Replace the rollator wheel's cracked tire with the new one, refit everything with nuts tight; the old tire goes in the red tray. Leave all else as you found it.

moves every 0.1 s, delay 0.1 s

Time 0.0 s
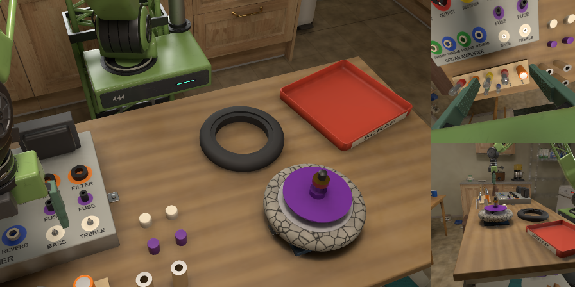C547 R426652343500600500593500536104e430530442

hold
R500497500
R500491500e500491500
R500485500e500484499
R500485500e500483499
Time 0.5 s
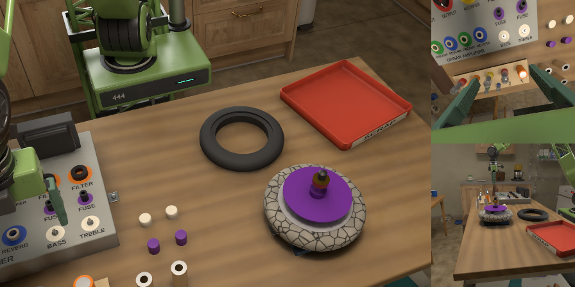C547 R426648343500600500593500536104e430527442

R500492500e500490499
hold
hold
hold
hold
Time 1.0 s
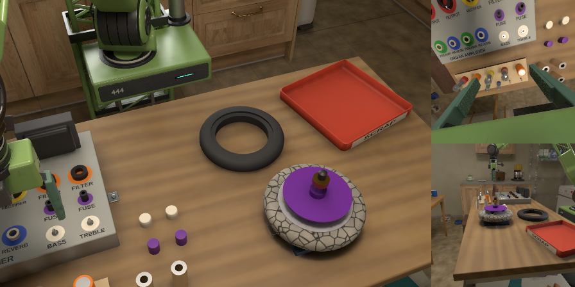C547 R426646343500600500593500536104e430524442

hold
B500502506
B500507520
B500513538
B501519552
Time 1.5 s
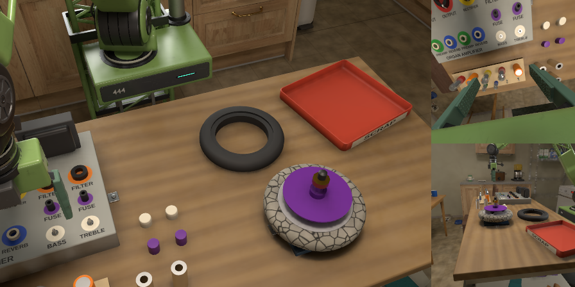C547 R435646343500600500592500539104e438524443

B502521559
B502521558
B502517550
B502512535
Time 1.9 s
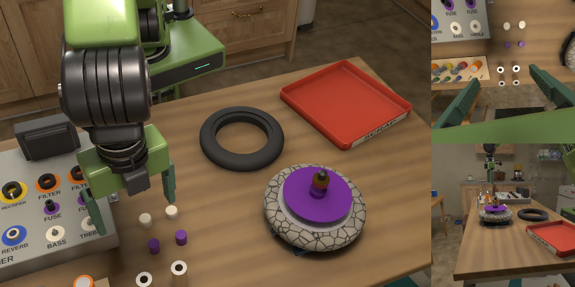C547 R478646350500600500584500554104e464524449

B502505516
hold
hold
hold
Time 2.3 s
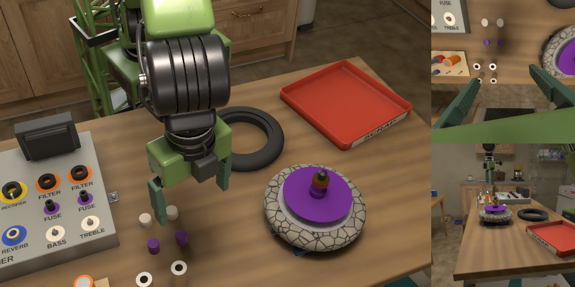C547 R489647353500600500581500558104e468524450

hold
hold
hold
R509499504500503500460
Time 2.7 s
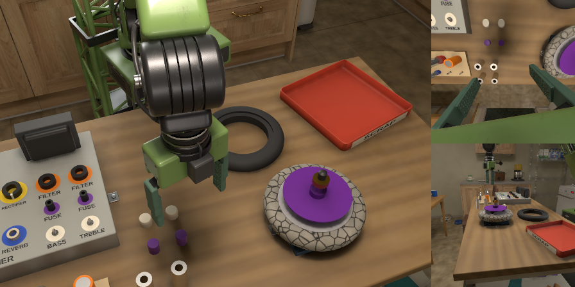C547 R489646353500600500581500558104e468524450

R520498509500506500460
R534497514500508500460
R544498518500509500460
R549498521500510500460
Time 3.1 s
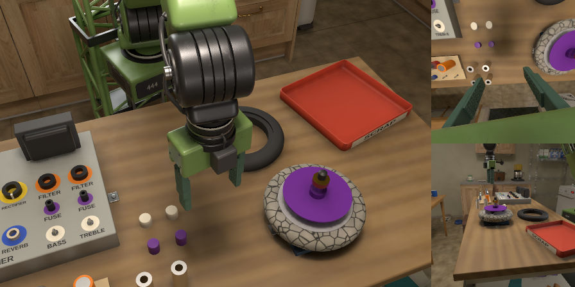C547 R502645359500600500587500549066e474523454

R550498521500511500463
R550499521500511500500
R550500521500510500500
R550501522500510499500
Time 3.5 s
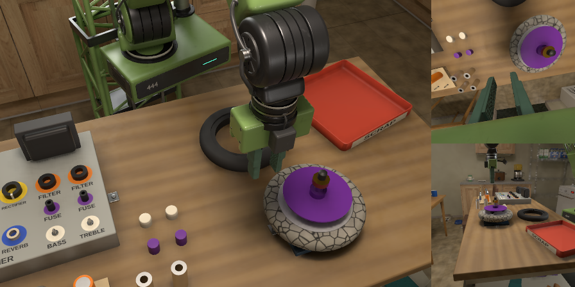C547 R524645368499600500594501534029e484522459

R549503521500511499500
R545506519501511500500
R539508516501510500500
R528510511500510499500
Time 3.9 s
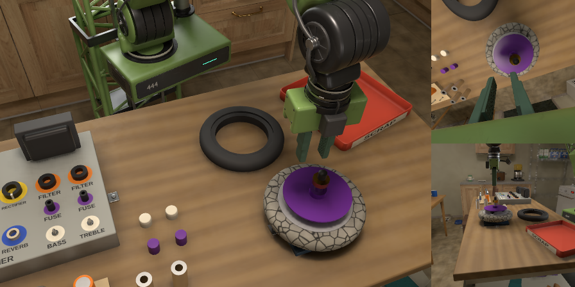C547 R544647376499600500598501518029e494524461

R516509507500510499500
R507507503500508499500
R503506501500505500500
hold
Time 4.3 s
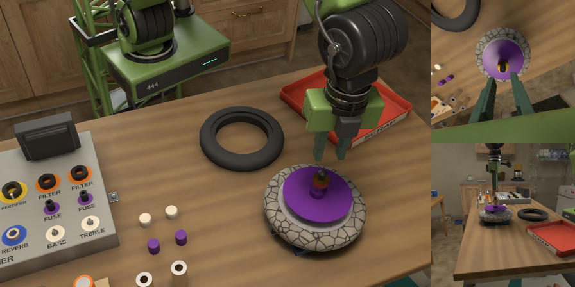C547 R548651378500600500600500507029e497525461

R500501500500501500500
hold
hold
R500501500
hold
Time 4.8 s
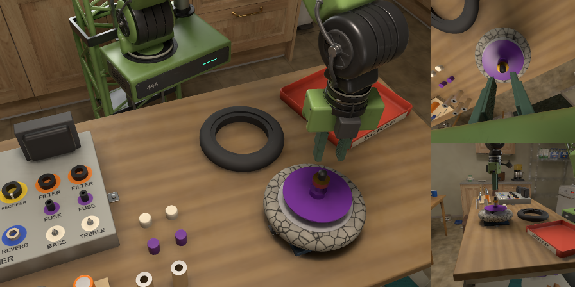C547 R548651378500600500600500506029e497525461

R500500500
hold
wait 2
R499514500
R499526500
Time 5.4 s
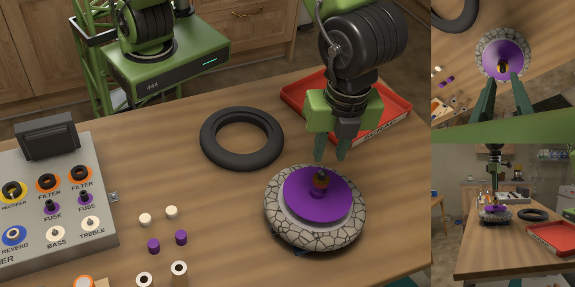C547 R548651378500600500600500506029e497526460

R500529499
R500521500
R500514501
R500510500
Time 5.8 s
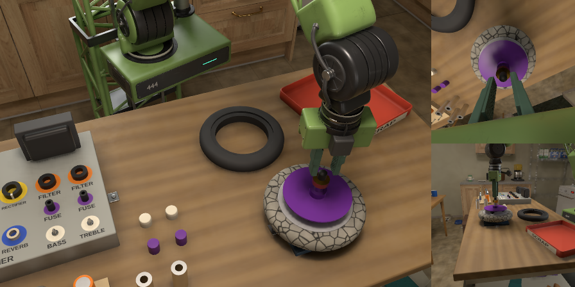C547 R548662378500600500600500506029e500529456

R500506500
R500503500
R500501500
R500500500500500500471
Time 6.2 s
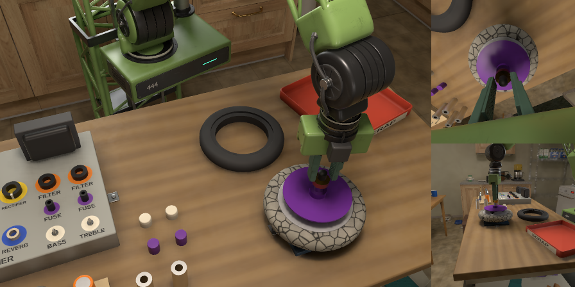C547 R548665379500600500600500506029e500529455

hold
hold
hold
hold
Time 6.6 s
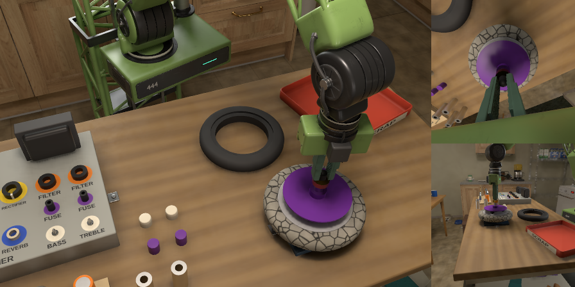C547 R548665379500600500600500506015e500529455

hold
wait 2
R500491500
R498483499500501500500
R487481493500506499500
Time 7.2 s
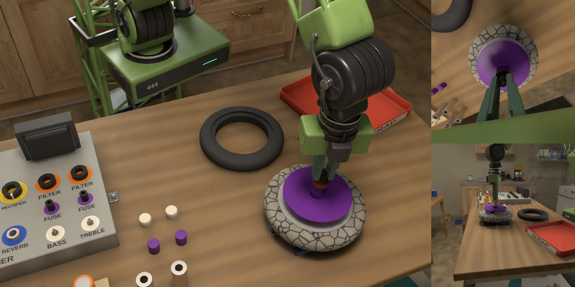C547 R548663378499600500600501506014e499528457

R475495485500513499500
R465510479500520500500
R460518478500525501500
R459526476500526501500
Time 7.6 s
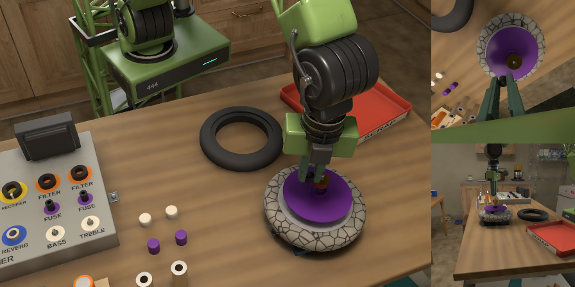C547 R536662372500600500598500483014e493529451

R460530477500526500500
R462532479499526500500
R464535480499526500500
R468539481500526500500
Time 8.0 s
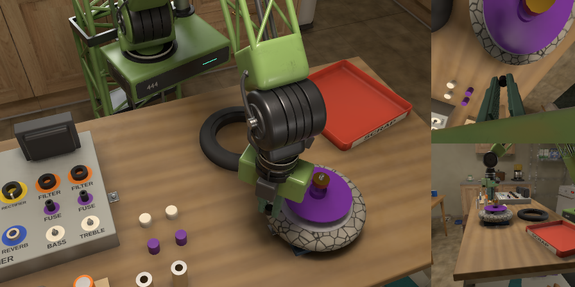C547 R519676362500600500584500446014e487535439

R472540484500527500500
R481538489500527501500
R490532495500525501500
R496521498499519500500
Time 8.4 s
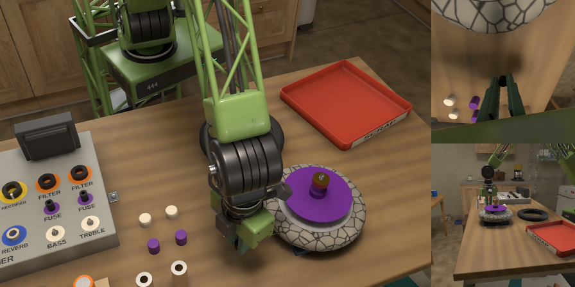C547 R509692356500600501556501417014e485543428

R499512500499512500500
R500506500500506500500
R500504500500502500514
hold
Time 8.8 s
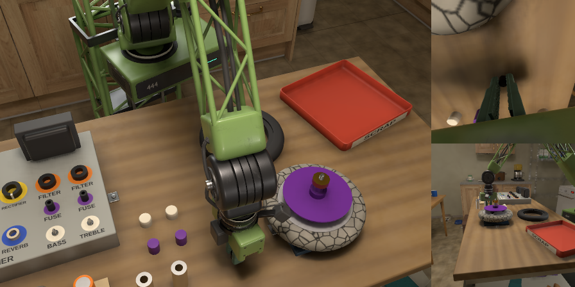C547 R508698356500600500542500409014e485545426

R500501500500500500500
hold
hold
hold
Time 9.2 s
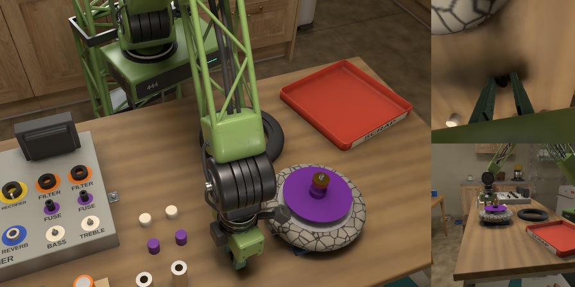C547 R508698356500600500542500409029e485545426

R500486500
R502472501500502500513
R509458506500510500500
R518453510500520500500
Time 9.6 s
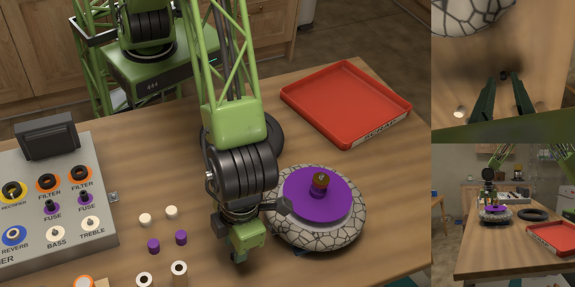C547 R510687356500600500536500407041e484540432

R526454515500528500500
R531461518500533500500
R534468519501534500500
R535470520500534500500
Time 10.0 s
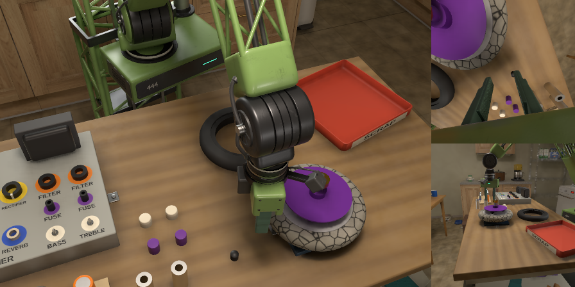C547 R523669364500600500490500400042e488531445

R536474520500534500500
R538477521500534500500
R538481521500533500500
R537491521500527500500
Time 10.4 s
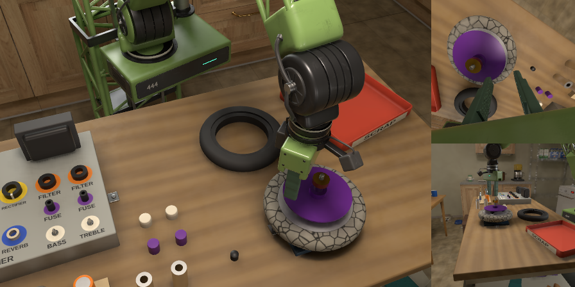C547 R539659373499600500443499418042e494527455

R533502519500519499500
R521514512501510499500
R507522504
R501521500500501500500
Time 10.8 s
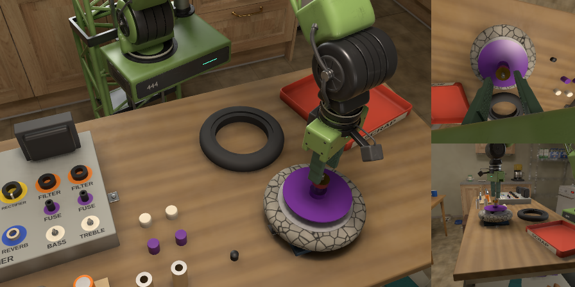C547 R548664378500600500429500430042e500529455

R500514500
R500507500
R499504500500499500460
R500502500500500500460
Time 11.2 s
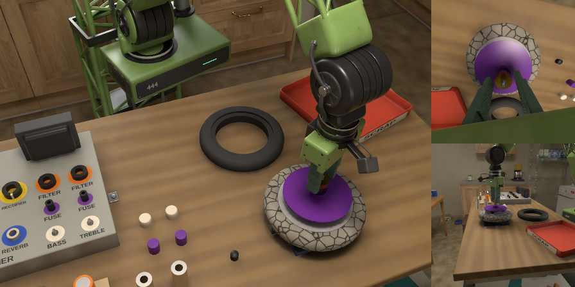C547 R548668379500600500429500430039e501530454

R500500500500500500461
hold
hold
hold
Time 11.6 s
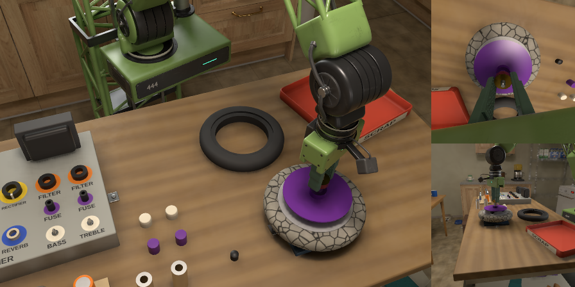C547 R548668379500600500429500430029e501531454

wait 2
R500500500500483500500
R500500500500465500500
R501500500500458500500
R501500500500459500500
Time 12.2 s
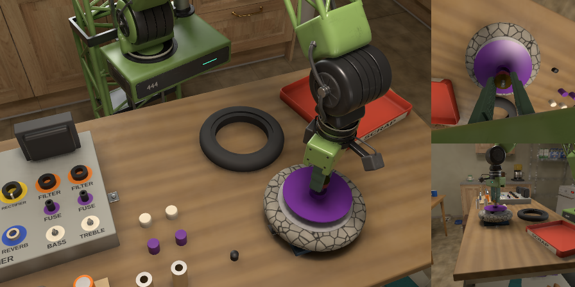C547 R548668378500600500456500410029e501531454

R501500500500459500500
R500500500500458500500
R501500500500458500500
R501500501501459500500
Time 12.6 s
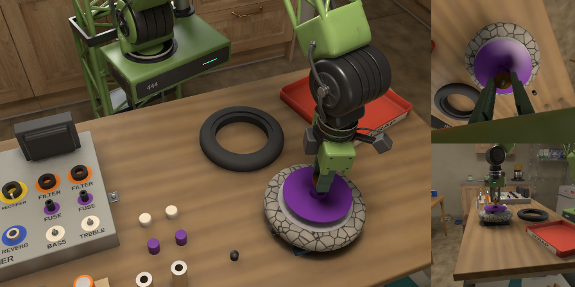C547 R548668378500600500517500401029e501530454

R501500501501459500500
R500500501500459500500
R500500501500459500500
R500500501501459500500
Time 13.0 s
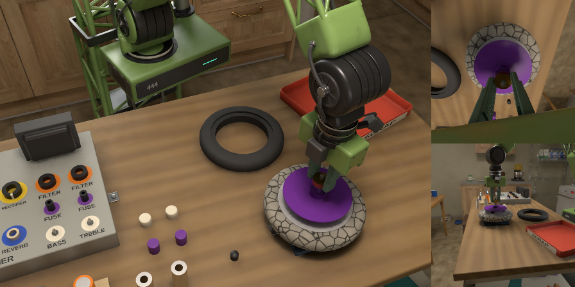C547 R548668378500600499571500429029e501530454

R500500501500458500500
R500500501500458500500
R500500501500459500500
R500500501500459500500
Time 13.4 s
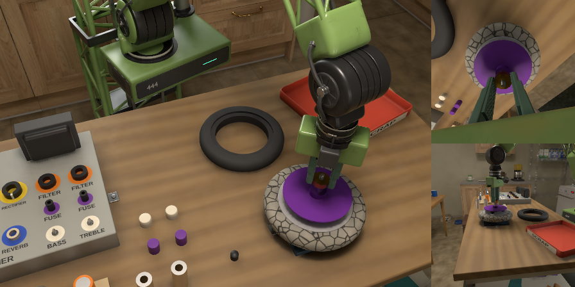C547 R548668378500600500599500484029e501530454

R500500501500459501500
R500500501500459501500
R500500501500459500500
R500500501500458501500
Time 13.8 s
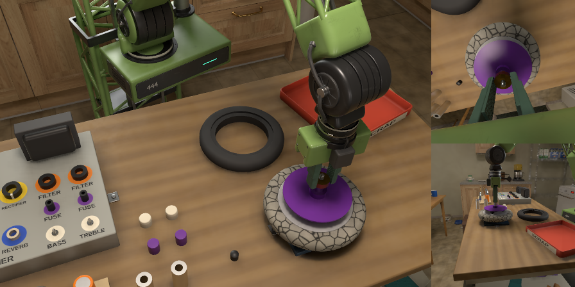C547 R548668378501600500590500544029e501530454

R500500501500458501500
R499500501500459500500
R499500501500459500500
R499500501500459500500
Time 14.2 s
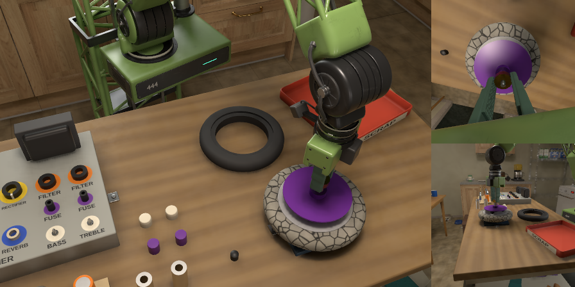C547 R548668378500600500547500588029e501531453

R500500501500459500500
R499500501500458500500
R499500501500458500500
R499500500500459500500
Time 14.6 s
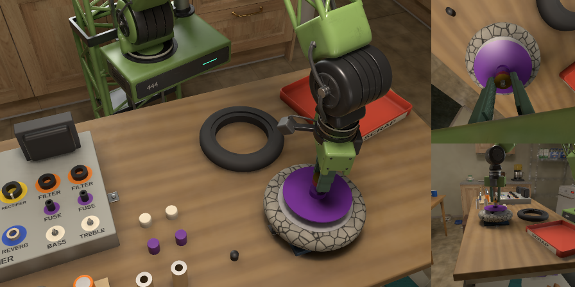C547 R548668378500600500486500599029e501531453

R499500500500459500500
R499500500500459500500
R500500500500464500510
R500500500500479500509
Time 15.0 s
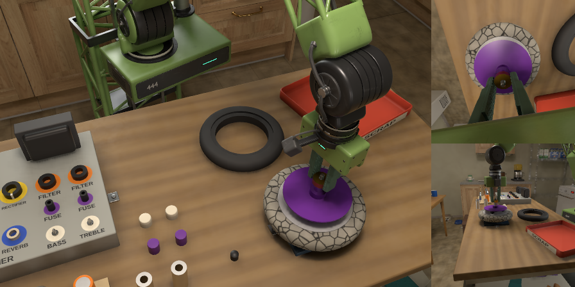C547 R548668379500600500432500573029e501531453

hold
hold
R500500500500505500500
R500500500500521500500
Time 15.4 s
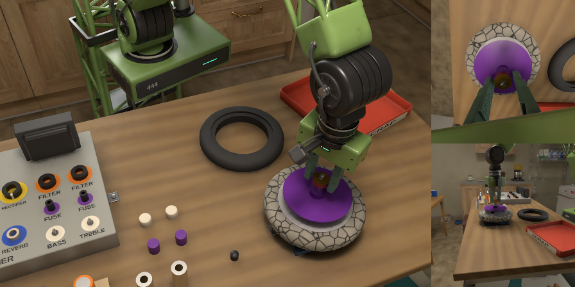C547 R548668378500600500424500565038e501531453

R500500500500535500500
R500500500500541500500
R500500500500542500500
R500500500500541500500
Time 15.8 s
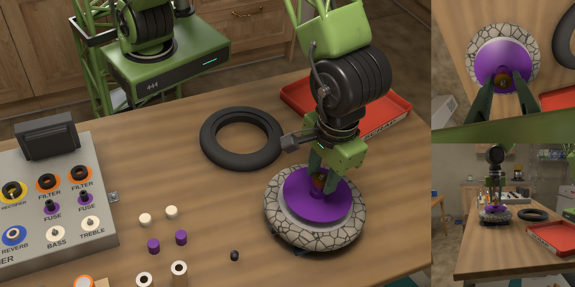C547 R548668378500600500466500594038e501531453

R500500500500541500500
R500500500500541500500
R500500500500541500500
R500500500500541500500
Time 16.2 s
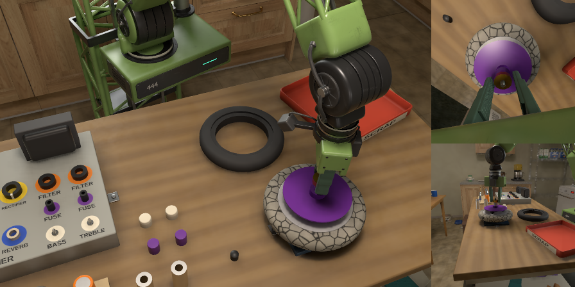C547 R548668378500600500527500596038e501530454

R500500500500541500500
R500500500500541500500
R500500500500541500500
R500500500500542500500
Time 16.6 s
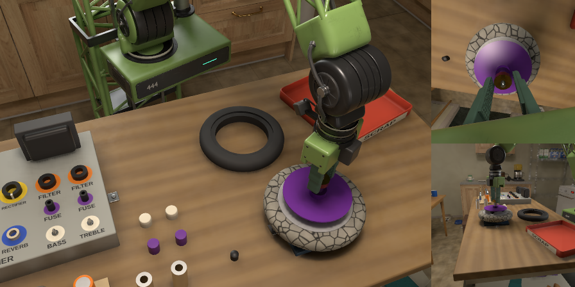C547 R548668378500600500578500563038e501530454

R500500500500542500500
R500500500500541500500
R500500500500541500500
R500500500500541500500
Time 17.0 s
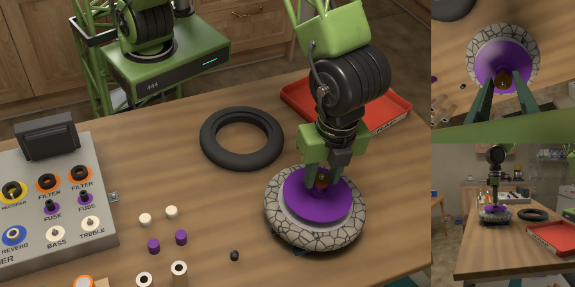C547 R548668378500600500600500505038e501530454

R500500500500541500500
R500500500500541500500
R500500500500541500500
R500500500500541500500
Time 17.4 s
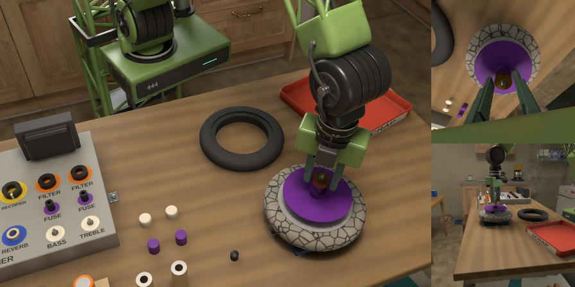C547 R548668378500600500584500446038e501530454

R500500500500541500500
R500500500500542500500
R500500500500542500500
R500500500500541500500
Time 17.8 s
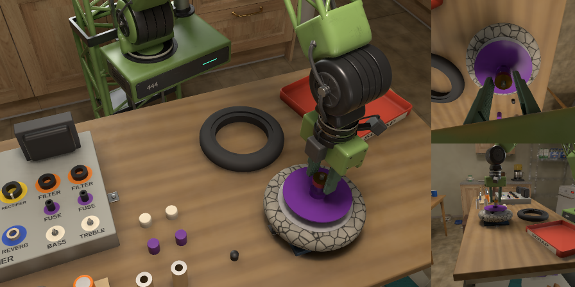C547 R548668378500600500536500407038e501530454

R500500500500541500500
R500500500500541500500
R500500500500541500500
R500500500500541500500
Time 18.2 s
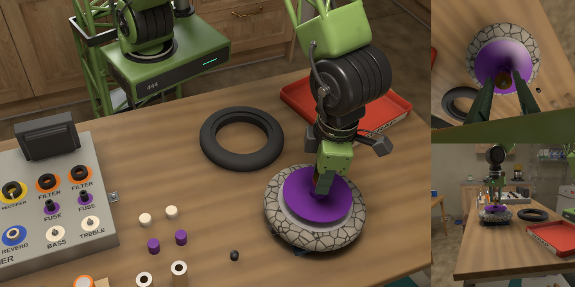C547 R548668378500600500475500403038e501531454

R500500500500541500500
R500500500500534500462
R500500500500517500500
hold
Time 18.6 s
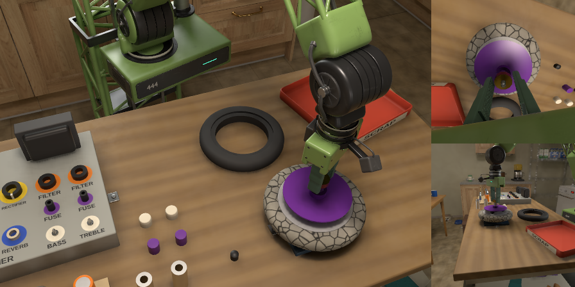C547 R548668378500600500430500429030e501531454

R500500500500500500500
hold
hold
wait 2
R500500500500483500500
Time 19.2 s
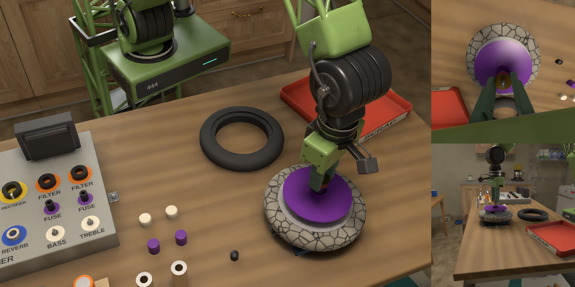C547 R548668378500600500429500430029e501531453

R500499500500465500500
R500499500500459500500
R500499500500459500500
R500499500500459500500
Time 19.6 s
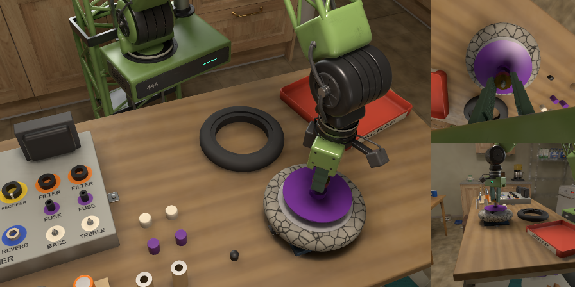C547 R548668378500600500470500405029e501531454

R500499500500459500500
R500499500500459500500
R500499500500458500500
R500499500500458500500
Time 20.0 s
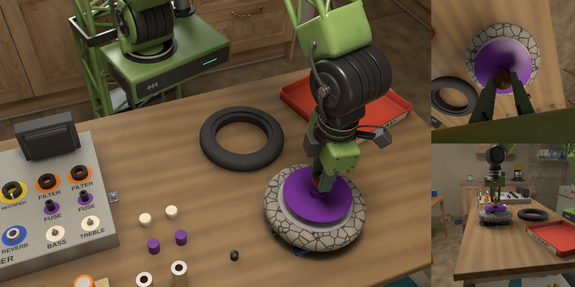C547 R548668378500600500531500405029e501531454

R500499500500459500500
R500500500500459500500
R500500500500459500500
R500500500500459500500
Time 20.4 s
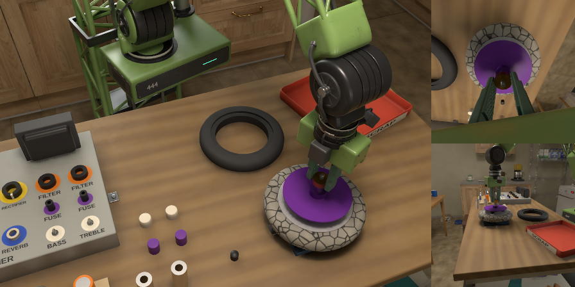C547 R548668378500600500581500441029e501530454

R500500501500459500500
R500499501500458500500
R500499500500458500500
R500499500500459500500
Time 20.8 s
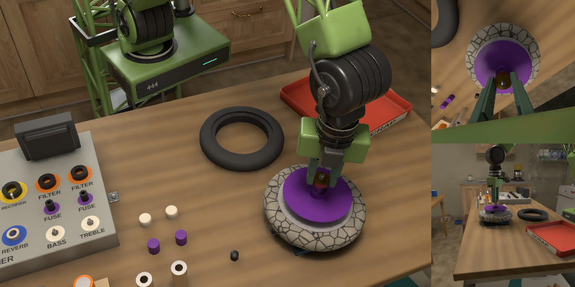C547 R548668378500600500600500500029e501530454

R500499500500459500500
R500499501500459500500
R500499501500459500500
R500499501500458500500
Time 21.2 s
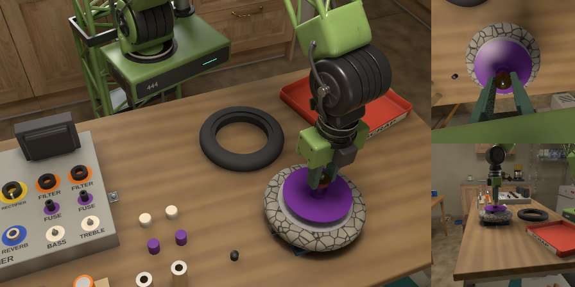C547 R548668378500600500582500558029e501530454

R500499500500458500500
R500499500500459500500
R500499500500459500500
R500499501500459500500
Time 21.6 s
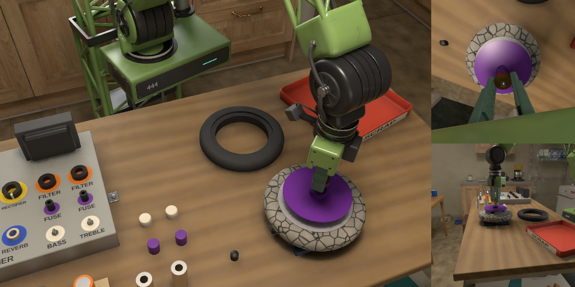C547 R548668378500600500532500595029e501530454

R500499501500459500500
R500499500500458500500
R500499500500458500500
R500499500500459500500
